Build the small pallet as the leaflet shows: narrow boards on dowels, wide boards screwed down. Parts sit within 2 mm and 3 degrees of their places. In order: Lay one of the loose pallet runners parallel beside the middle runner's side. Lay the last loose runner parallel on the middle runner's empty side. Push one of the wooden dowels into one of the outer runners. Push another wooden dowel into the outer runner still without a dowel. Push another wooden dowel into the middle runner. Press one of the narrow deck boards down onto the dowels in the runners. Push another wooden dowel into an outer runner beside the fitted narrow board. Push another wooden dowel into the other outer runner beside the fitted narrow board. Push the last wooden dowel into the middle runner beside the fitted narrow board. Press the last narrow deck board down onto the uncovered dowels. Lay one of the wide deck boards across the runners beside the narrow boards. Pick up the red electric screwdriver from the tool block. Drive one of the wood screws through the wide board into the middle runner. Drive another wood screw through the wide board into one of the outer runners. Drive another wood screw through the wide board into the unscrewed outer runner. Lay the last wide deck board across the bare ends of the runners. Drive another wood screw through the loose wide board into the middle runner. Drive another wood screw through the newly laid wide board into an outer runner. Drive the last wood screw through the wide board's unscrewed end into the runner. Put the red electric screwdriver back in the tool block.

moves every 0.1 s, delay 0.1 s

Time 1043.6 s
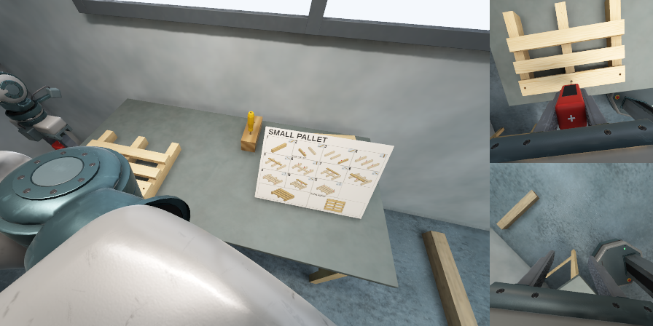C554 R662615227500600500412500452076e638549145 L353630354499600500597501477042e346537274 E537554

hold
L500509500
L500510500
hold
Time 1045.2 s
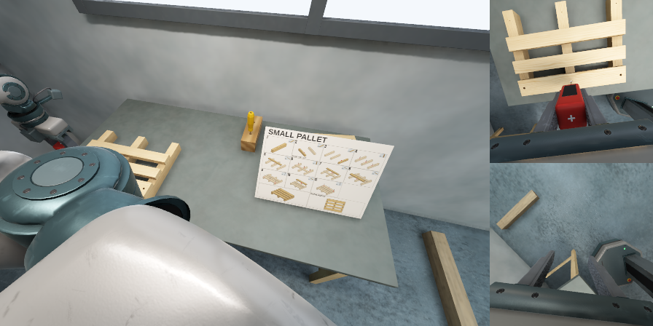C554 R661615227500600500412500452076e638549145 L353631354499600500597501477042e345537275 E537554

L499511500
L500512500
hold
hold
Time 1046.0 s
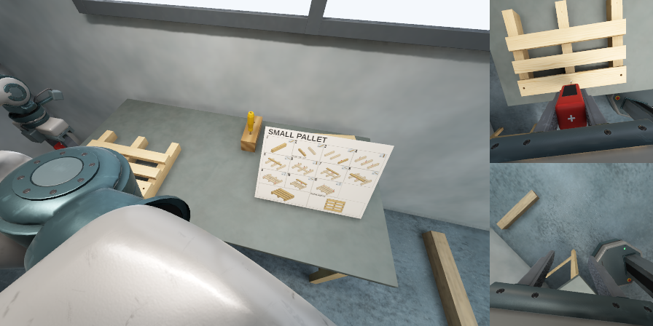C554 R661615227500600500412500452076e638549145 L353632354499600500597501478042e345537275 E537554

hold
hold
L503495501
L510482503
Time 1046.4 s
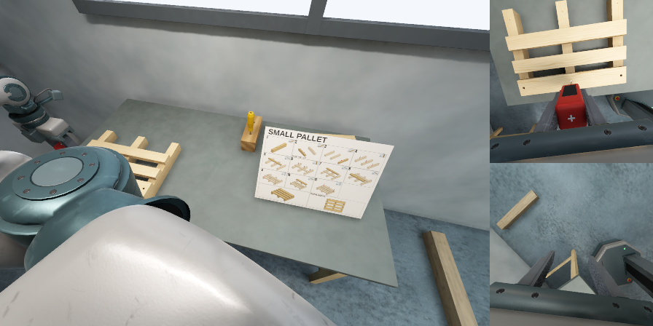C554 R661615227500600500412500452076e638549145 L353632354499600500598501478042e345537275 E537554

L529478508
L550481514e501496518
L563489517e501500529
L569495520e501504537
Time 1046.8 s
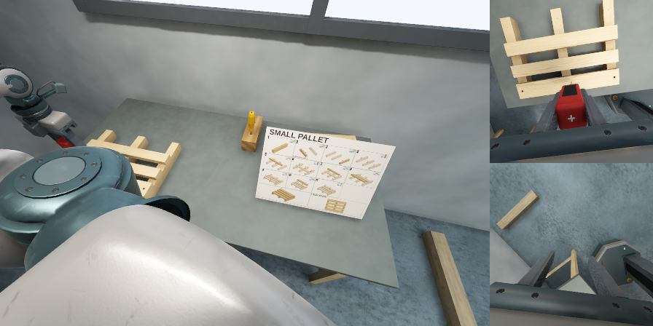C554 R662614226500600500412500452076e640549144 L359628355500600500597500476042e347535276 E537554

L570498521e503505544
L571499521e505506548
L570499521e508509553
L571498520e510512555
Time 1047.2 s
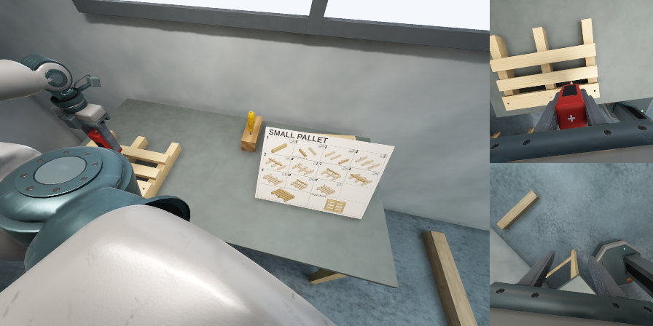C554 R662615226500600500412500452076e639549145 L383627362499600500597501476042e347536289 E537554

L571498520
L571498520
L571498520
L571498520
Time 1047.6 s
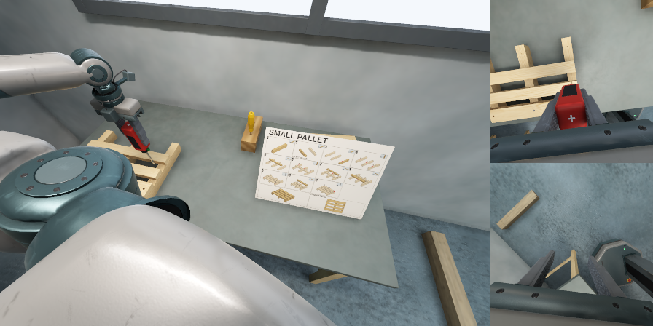C554 R662615226500600500412500452076e639549144 L403627368500600500597500476042e351540308 E537554

L571498520
L570499520
L570499520
L570498520
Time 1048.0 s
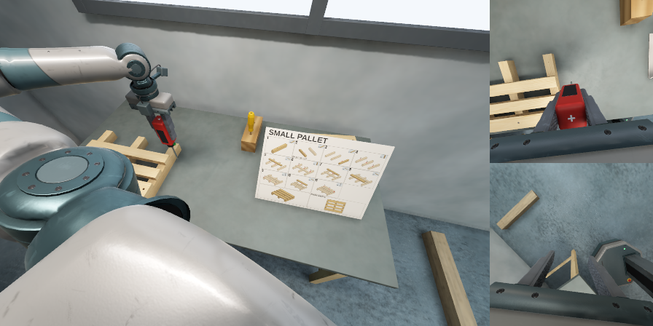C554 R662615226500600500412500452076e639549144 L429627376500600500597500476042e360545329 E537554

L571498520
L571498520
L571498520
L571498520e557516550
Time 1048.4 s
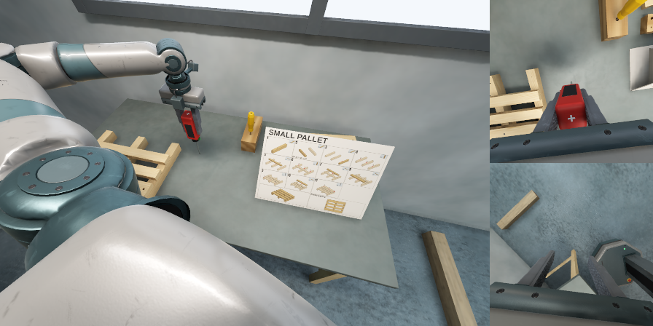C554 R662615226500600500412500452076e638549144 L452627383500600500597500476042e375552348 E537554

L572498518e561512547
L572498515
L572497512
L572498510
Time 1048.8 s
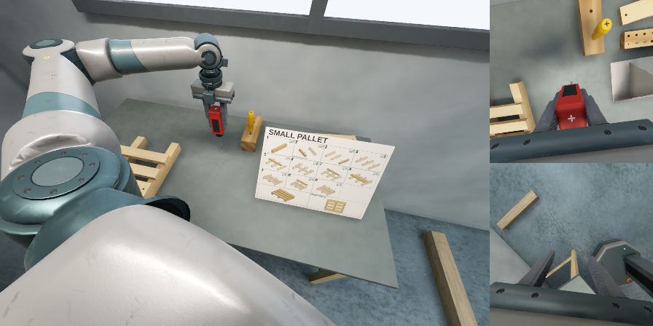C554 R661615226500600500412500452076e638549144 L475626389500600499597500476042e394556364 E537554

L573498509
L573498508
L573498507
L573498507
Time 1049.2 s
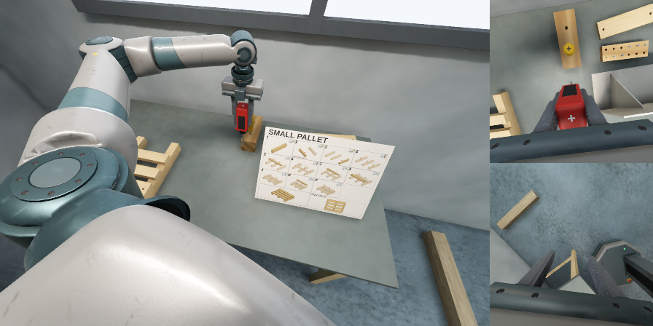C554 R661615226500600500412500452076e638549144 L498626393500600500597500476042e416559374 E537554

L573498507e573503515
L572498507e573501511
L570499507e572500507
L566501507e569502503
